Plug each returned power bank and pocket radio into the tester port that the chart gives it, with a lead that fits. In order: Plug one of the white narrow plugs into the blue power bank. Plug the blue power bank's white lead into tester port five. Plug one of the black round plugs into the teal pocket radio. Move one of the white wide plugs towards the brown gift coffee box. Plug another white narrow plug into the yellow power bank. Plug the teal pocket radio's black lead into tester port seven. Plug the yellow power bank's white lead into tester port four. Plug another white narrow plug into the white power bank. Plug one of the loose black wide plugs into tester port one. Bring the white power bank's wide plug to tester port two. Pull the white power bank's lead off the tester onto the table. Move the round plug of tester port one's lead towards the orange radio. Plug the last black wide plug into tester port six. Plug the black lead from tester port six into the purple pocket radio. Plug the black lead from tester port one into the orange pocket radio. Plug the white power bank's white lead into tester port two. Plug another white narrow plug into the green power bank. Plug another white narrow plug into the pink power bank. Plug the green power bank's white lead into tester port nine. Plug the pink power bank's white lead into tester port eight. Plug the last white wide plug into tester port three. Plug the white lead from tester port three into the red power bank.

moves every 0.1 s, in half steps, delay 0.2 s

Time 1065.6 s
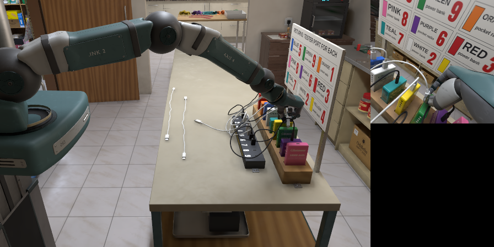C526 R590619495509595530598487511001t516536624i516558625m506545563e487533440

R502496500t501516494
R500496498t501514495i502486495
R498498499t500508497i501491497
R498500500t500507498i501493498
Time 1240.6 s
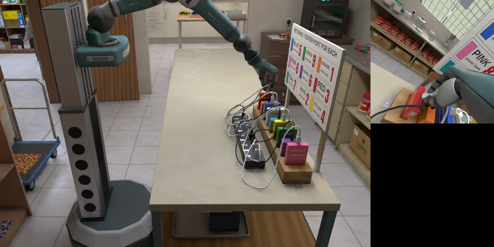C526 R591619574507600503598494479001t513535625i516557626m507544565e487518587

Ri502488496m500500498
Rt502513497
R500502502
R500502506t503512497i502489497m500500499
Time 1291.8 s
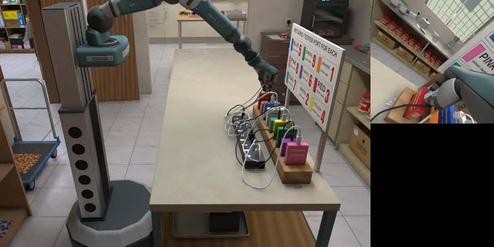C526 R591621577506600501599495484000t510536624i516555627m507545562e488520588

R495530503504504501500
R495524503
hold
hold
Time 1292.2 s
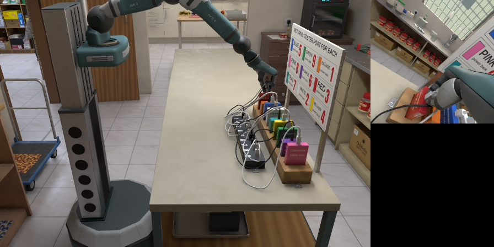C526 R591622577506600504598494480000t509537624i516555627m507545562e488520588

R497520503499496504500t510531486i507466482
R497514503495492505500t509528489i505469485
R497510503493490504500t509525491i505472487
R497506503492488502500t508523492i504474489
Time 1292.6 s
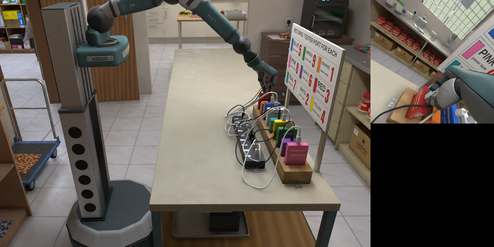C526 R591622577506600503598495481000t509537624i516555627m507545562e488520588

R497504503494492501500t507522492i504475489
Rt507522493i504476490
Rt506521493
Rt507520493i504477491
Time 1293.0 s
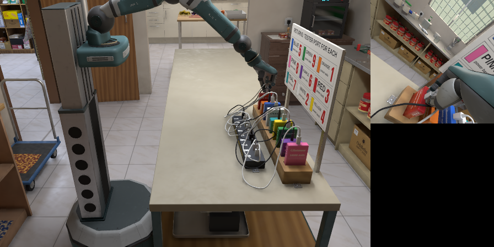C526 R591621577505600498599495487000t510536624i517556627m507545562e488519588

R500500500500500500500
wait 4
Rt506515495i503483494m500499502
Rt505503498i500499498m499498507
Rt505493500i499511500m499500508
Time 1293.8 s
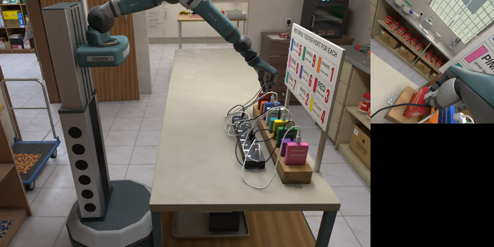C526 R591621577505600498599495487000t510535625i516556627m507545563e488519588

Rt505491500i499512499m500501507
Rt503491500i499511498m500500506
Rt501495500i500504499m500499506
Rm500500506
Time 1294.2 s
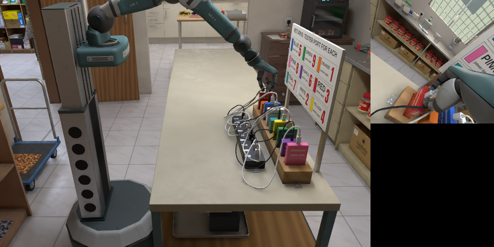C526 R590621577505600498599495487013t515528624i515567625m506544571e488519588

Rm500501505
Ri500499500m500501504
hold
R500500506m499501503
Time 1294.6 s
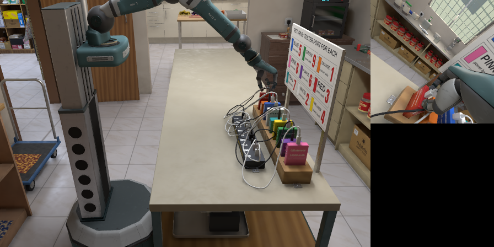C526 R590621577505600498599495487015t515526624i515568625m507543575e488519588

R500492515500498502500
R500480523500496502500t499500500m499501502
R499468527500496502500
R493456531500496502500m500500499
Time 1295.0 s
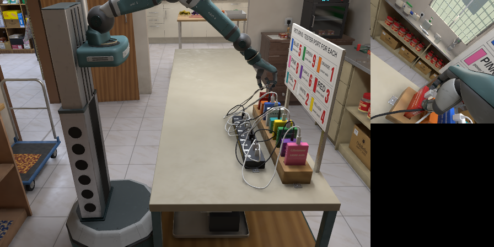C526 R590619580504600498599496489015t515526624i516568625m506544577e487517589

R485448532500496502500
R478444536501496504500t500501500m501500498
R472444538501496506500
R475452531m500500499
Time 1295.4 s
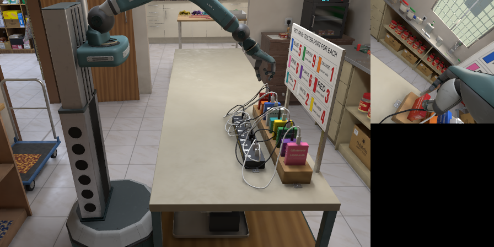C526 R587608587503600499600497492015t515526624i516568625m506544576e483508593

R480460526501498504500
R488476517
hold
hold
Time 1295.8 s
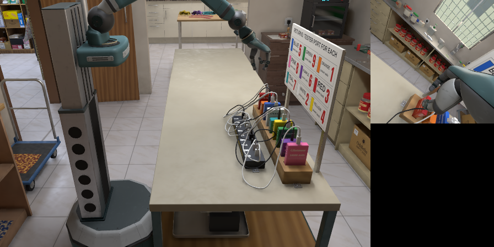C526 R583600592501600500600499494014t515527624i516568625m506544575e479500595

hold
R470494503500500500500t500495500i499504500
R438488509500498500500t500483500i499516500
R419482514t501472500i500527500
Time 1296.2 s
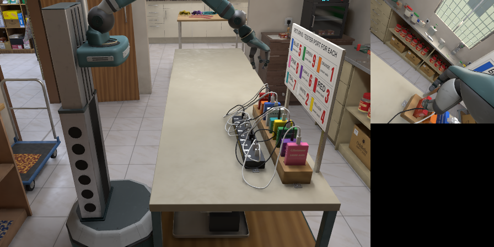C526 R581600593500600500600500494015t515526624i515568625m506544575e477498595

R411482514t500467499i500532499
R409482515500498502500
R409482515t500488498i500511498
R409482516500498502500
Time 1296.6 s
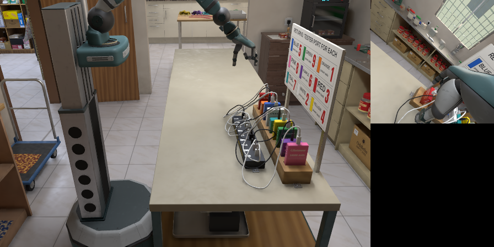C526 R562596596501600500600499495067t515491624i515603624m506544575e466485596

R409482516500498502500
R411482516500496502500
R417484515
R431488511500498502500
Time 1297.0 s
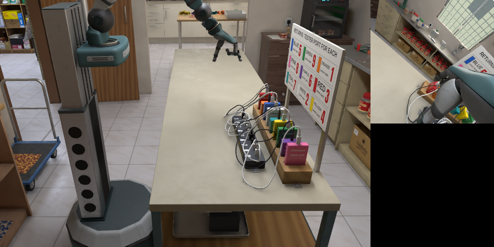C526 R542592599501600500600499497072t515488623i515606623m506544575e453475598

R449490509
R472494505
hold
hold
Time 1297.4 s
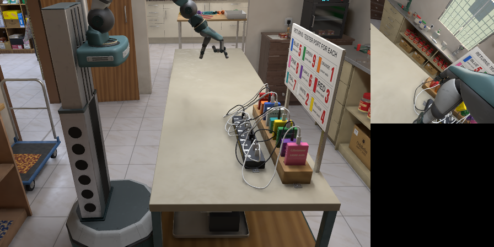C526 R531589601501600500600499498072t515488623i515606623m506544575e444470599

R500502500
hold
hold
hold
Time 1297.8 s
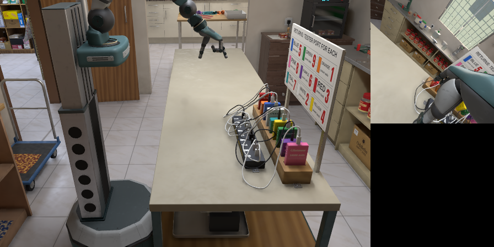C526 R531589601500600500600500498072t515488623i515606623m506544575e444470599

hold
hold
hold
hold
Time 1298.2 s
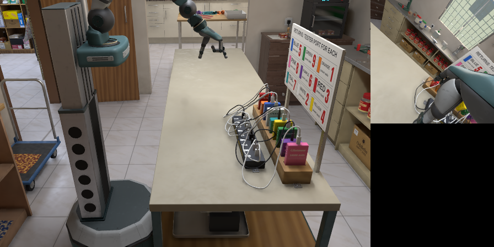C526 R531590601500600500600500498072t515488623i515606623m506544575e444470599

hold
hold
hold
hold
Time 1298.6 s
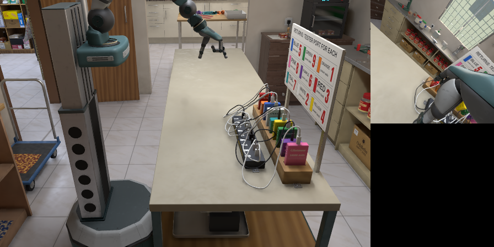C526 R531590601500600500600500498072t515488623i515606623m506544575e444470599

done
